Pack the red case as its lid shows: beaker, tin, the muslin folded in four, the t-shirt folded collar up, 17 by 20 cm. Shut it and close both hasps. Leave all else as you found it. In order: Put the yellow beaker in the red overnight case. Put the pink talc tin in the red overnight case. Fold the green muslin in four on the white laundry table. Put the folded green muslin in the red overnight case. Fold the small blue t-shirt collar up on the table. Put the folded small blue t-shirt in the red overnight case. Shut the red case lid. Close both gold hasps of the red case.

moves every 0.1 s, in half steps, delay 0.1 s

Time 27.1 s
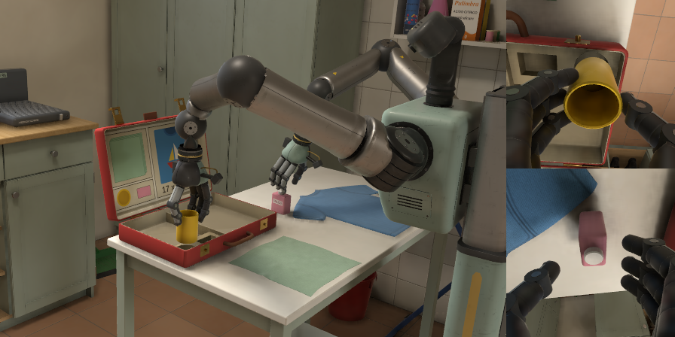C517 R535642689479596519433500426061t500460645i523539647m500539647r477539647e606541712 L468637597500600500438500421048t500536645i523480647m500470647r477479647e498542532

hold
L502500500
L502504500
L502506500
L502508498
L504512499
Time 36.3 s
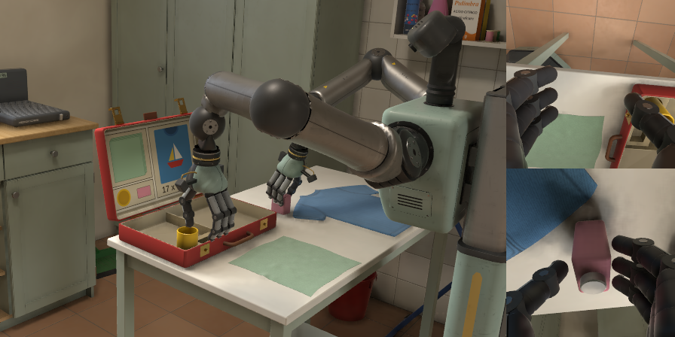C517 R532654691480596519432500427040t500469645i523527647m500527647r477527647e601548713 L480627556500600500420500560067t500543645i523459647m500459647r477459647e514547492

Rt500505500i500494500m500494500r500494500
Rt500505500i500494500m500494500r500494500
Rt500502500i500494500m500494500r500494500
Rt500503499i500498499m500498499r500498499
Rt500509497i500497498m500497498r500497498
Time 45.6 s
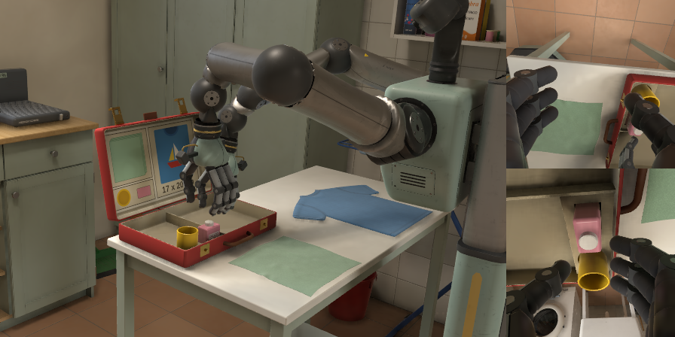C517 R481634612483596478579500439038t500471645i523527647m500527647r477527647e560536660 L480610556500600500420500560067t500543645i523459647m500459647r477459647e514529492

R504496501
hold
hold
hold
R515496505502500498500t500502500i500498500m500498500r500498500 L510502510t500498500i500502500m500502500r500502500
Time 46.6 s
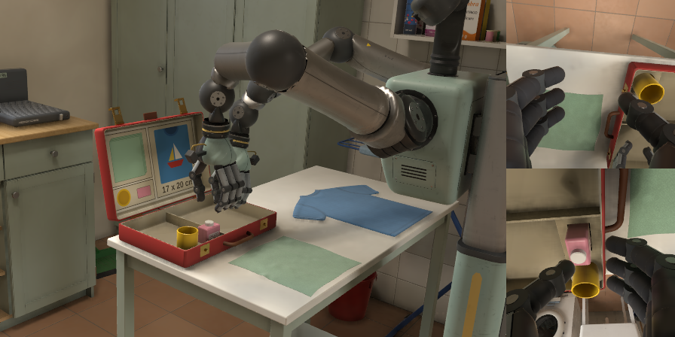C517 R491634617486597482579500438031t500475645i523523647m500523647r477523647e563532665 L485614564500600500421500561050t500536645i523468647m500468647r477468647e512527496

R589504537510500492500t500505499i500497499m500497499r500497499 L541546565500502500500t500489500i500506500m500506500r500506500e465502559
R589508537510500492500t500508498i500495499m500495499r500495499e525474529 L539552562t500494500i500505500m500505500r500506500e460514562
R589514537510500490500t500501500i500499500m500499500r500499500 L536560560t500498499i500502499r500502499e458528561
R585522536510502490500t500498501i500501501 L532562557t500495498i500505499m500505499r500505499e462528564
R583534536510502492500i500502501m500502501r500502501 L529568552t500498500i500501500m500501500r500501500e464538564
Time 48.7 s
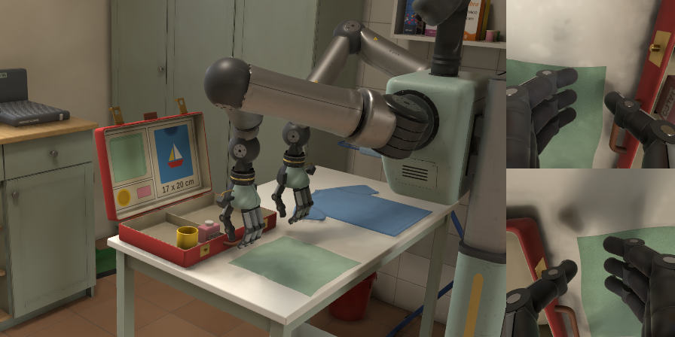C517 R534649637500600500578500438026t500477645i523521647m500521647r477521647e573527680 L500649594500600499421500562027t500523645i523479646m500478647r477478647e492543529

R496498511 L498498512 B494505498
R495498515 L497498516500498500500 B494506498
R495498517 L497498516 B493506498
R495498517 L495498515 B492507498
R497498518500498500500 L497498518 B491508498
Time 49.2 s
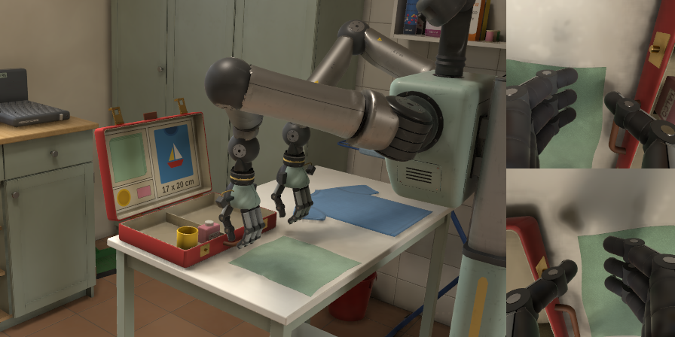C517 R534649637500600500578500438026t500477645i523521647m500521647r477521647e576527678 L500649594500600499421501562027t500523645i523479646m500478647r477478647e493543529

R496498520 L497498518 B490508498
R494498521 L494498519502498500500 B490508498
R494498523 L496498524 B489509497
R492498523500498500500 L494498523 B489509497
R491498525 L494498521 B489509497
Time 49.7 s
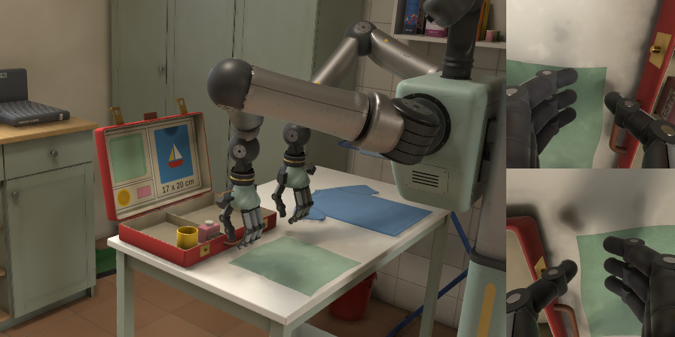C517 R534649637500600500579500438026t500477645i523521647m500521647r477521647e580527673 L500649594500600500421500562027t500523645i523479646m500478647r477478647e494543528

R493498527 L494496523500498502500 B488510497
R493500527 L493498525 B487510497
R491498525500498500500 L493498525500498500500 B487511497
R491498525 L493498525 B487511496
R491498527 L491498525 B487511496
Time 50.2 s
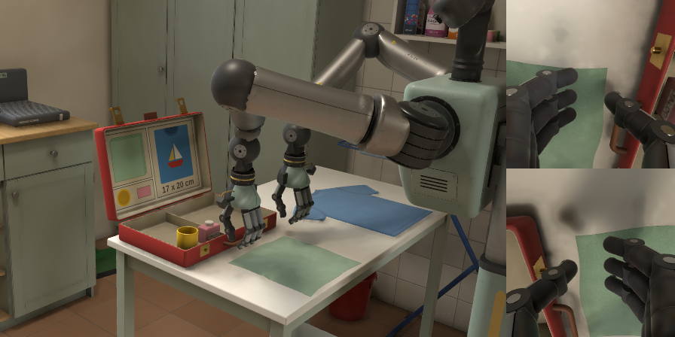C517 R534649637500600500579500438026t500477645i523521647m500521647r477521647e585527667 L500649593500600500421500562027t500523645i523479646m500478647r477478647e496543527

R491498529e500500500 L493498527500498500500 B487511497
R491498529500498500500 L495496528 B487511497
R491498529 L493498525 B487511496
R493498527 L492498523 B487511496
R491498527502498502500 L491498525500498500500e505496527 B487510497
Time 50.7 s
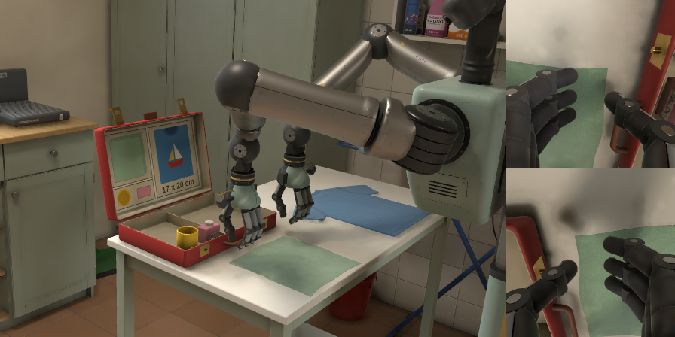C517 R535649637501600500578499438026t500477645i523521647m500521647r477521647e590528660 L501649593500600500422500562027t500523645i523479646m500478647r477478647e498544526

R491498527 L493498525 B487510497
R493498527500498500500 L493498525500498502500 B488510497
R491498525 L494498523 B488510497
R489500524 L494498523 B488510497
R492498523 L494498521 B488510497
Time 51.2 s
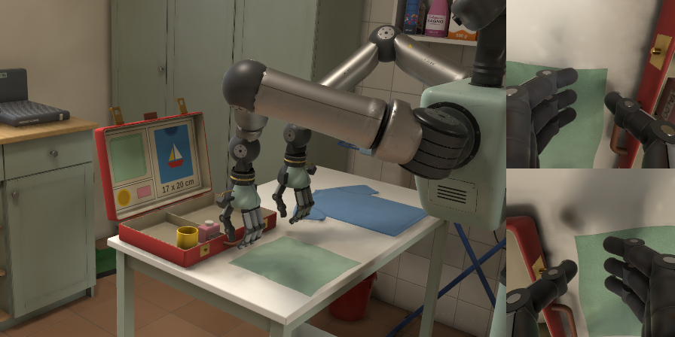C517 R535649636500600500579500438026t500477645i523521647m500521647r477521647e593529653 L501649593500600499421500562027t500523645i523479646m500478647r477478647e502543526

R494498523500498500500 L494498521502498500500 B489510497
R494498523 L494498519 B490509497
R494498521 L495498517 B490508497
R494498521 L494498519 B490507498
R497498518 L497498518 B491507498
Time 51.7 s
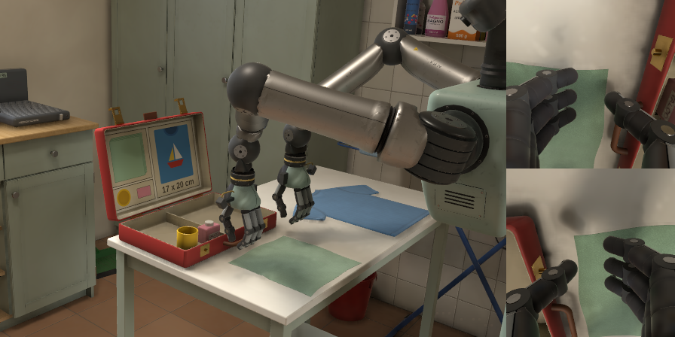C517 R535649636501600500578499438026t500477645i523521647m500521647r477521647e596530647 L501649593500600500422500562027t500523645i523479646m500478647r477478647e504544525

R495498515502498502500 L497498514500498500500 B492507498
R495500513 L496498511 B493506498
R496500511 L496498511 B494505498
R498498512 L498498512 B495505499
R500498510 L500498510 B495504499
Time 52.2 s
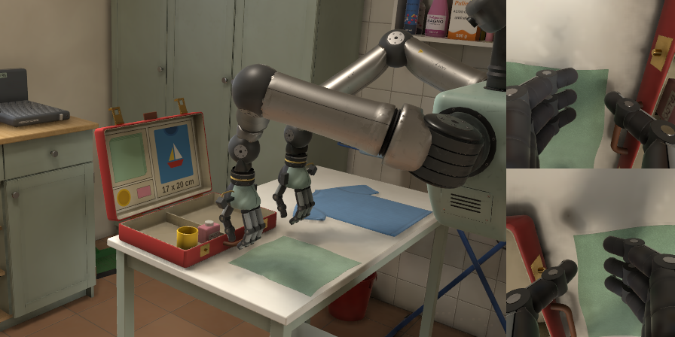C517 R535649636500600500579500438026t500477645i523521647m500521647r477521647e598530643 L501649592500600500421500562027t500523645i523479646m500478647r477478647e506545525

R499498508 L499498506 B496503499
R499498506 L501498504 B497503499
R501498504 L501498504 B498502499
hold
R502498502 B499500500
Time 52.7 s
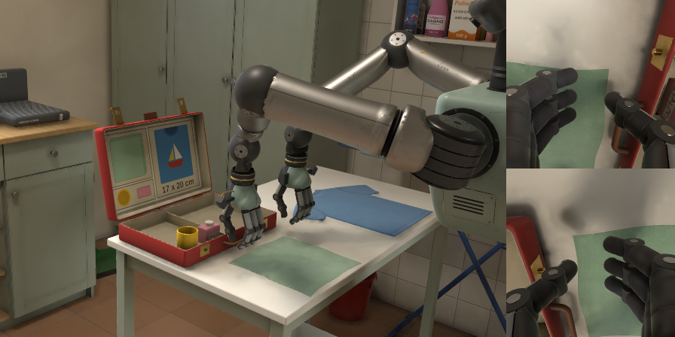C517 R535649636500600500578500438026t500477645i523521647m500521647r477521647e599531641 L501649592500600500422500562027t500523645i523479646m500478647r477478647e507545525

hold
hold
hold
hold
R502504498 L502502500
R502508498e495520505 L502508500
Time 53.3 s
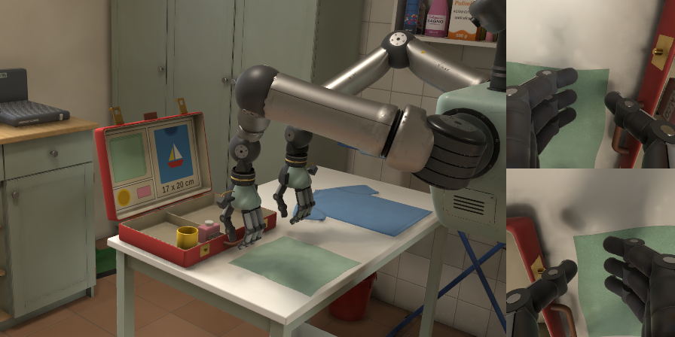C517 R535649636500600500578500438026t500477645i523521647m500521647r477521647e599531641 L501649592500600500422500562027t500523645i523479646m500478647r477478647e507545524

R500514500e496526509 L504514501
R500518500e494530509 L504518503
R500524498e492536509 L501524504
R500530498e492544511 L504528503
R500532498e494546511 L503530505
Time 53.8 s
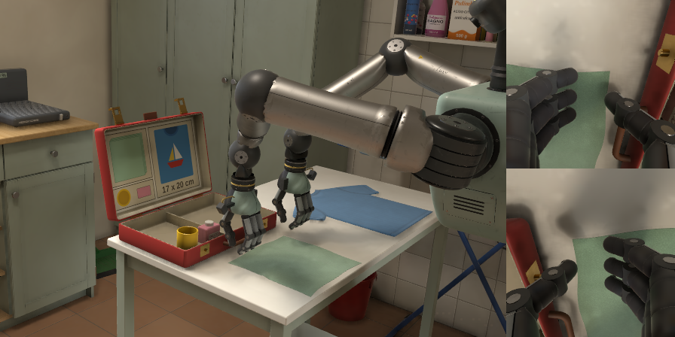C517 R535654636500600500578500438026t500477645i523521647m500521647r477521647e598539644 L501654593500600500422500562027t500523645i523479646m500478647r477478647e507549527

R500530498500498500500e494544509 L503528505
R500526498e493538505 L504526503
R500520498e493532503 L502520502
R500514500e497524504 L502514502500498500500
R500510498e496524501 L502510500
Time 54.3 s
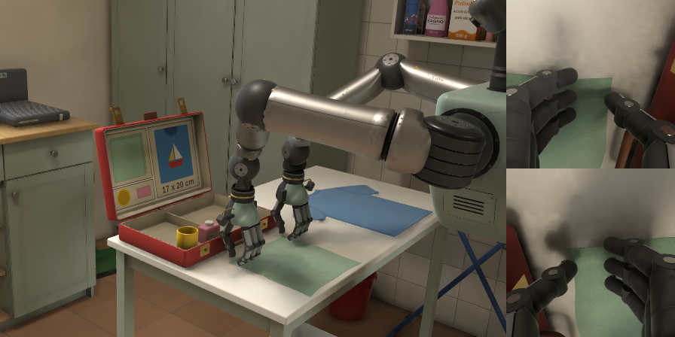C517 R534662636500600500579500439026t500477645i523521647m500521647r477521647e597547646 L501662595500600500421500562027t500523645i523479646m500478647r477478647e508553529

R502506498
L502500498
hold
hold
R500500500 L502500498
R500502500e498518502 L502504498
